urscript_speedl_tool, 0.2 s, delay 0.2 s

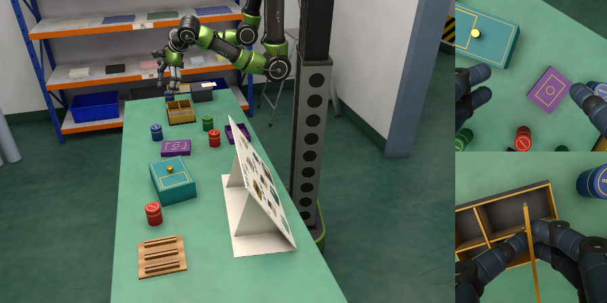R -308 715 1733, -18 98 8, -4 -9 100, 0, tips 0 -9 144, 12 6 146, -12 7 146. L -257 531 1277, -30 92 -24, -60 1 80, 72, tips 0 45 145, 12 -44 147, -12 -44 147. Base. Camera 867, -2 54 84, 100 5 0

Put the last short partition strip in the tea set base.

speedl(in_tool([0.001, -0.003, -0.001, 0.00, 0.00, 0.00]), a=5) # right
rq_move(255) # right
set_thumb([0.000, 0.000, 0.000]) # right
set_index([0.000, 0.000, 0.000]) # right
set_middle([0.000, 0.000, 0.000]) # right
speedl(in_tool([0.003, -0.003, 0.002, -0.01, -0.01, 0.00]), a=5) # left
rq_move(110) # left
set_thumb([0.000, 0.000, 0.000]) # left
set_index([0.000, 0.000, 0.000]) # left
set_middle([0.000, 0.000, 0.000]) # left
set_base([0.000, 0.003, 0.00])
